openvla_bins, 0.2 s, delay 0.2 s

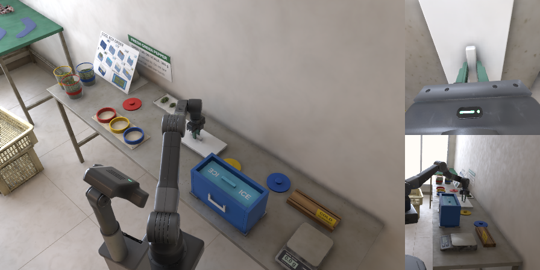R -36 3 1992, 0 71 71, 66 -53 53, 20. Base. Camera 2261, 0 -70 -71

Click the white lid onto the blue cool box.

128 100 97 128 128 128 0 128 128 128
